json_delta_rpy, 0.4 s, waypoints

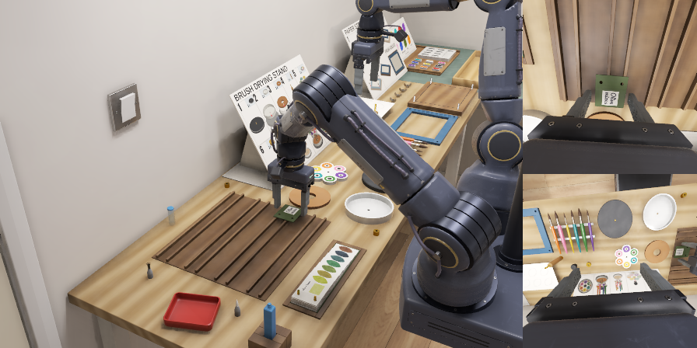R 441 -335 270, 0 0 -100, 0 100 0, 110. L 504 -9 27, 0 0 -100, 100 0 0, 67. Camera -48 1055 790, 45 -75 -48, -86 -51 -2

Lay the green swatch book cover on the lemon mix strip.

{"right": {"position": {"x": 0.2, "y": 0.0, "z": -0.1}}, "left": {"position": {"x": 0.5, "y": -0.4, "z": -8.1}}}
